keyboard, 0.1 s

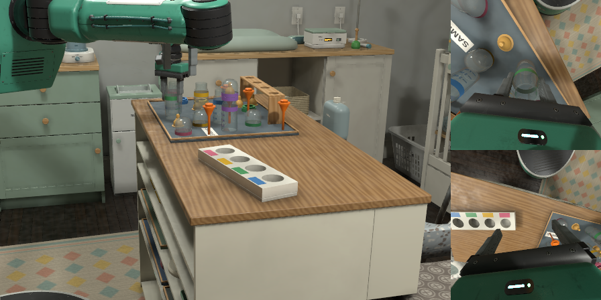R -122 288 1667, 0 100 0, -63 0 78, 110. L -176 457 2052, 0 100 0, -86 0 51, 51. Base. Camera 1385, 0 30 95, 100 -1 0

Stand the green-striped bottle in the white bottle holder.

L> d1 r12 w1 x5
